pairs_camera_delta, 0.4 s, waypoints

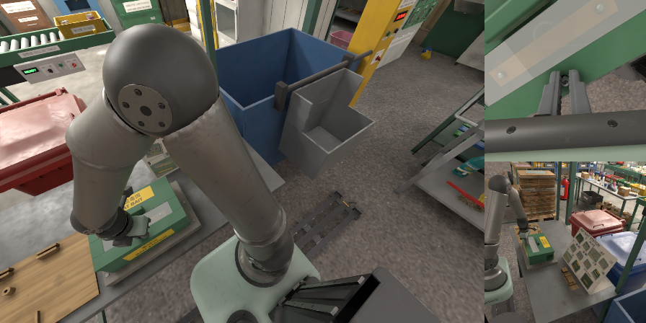R -319 230 572, -4 53 85, 99 -8 10, 9. Base. Camera 722, 0 -59 -80

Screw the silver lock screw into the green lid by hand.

position x=+1 y=+0 z=-1 rotation rx=-0.1 ry=+29.6 rz=+40.6 grip=-3 | base forward=+0 left=+0 turn_left=+0.0
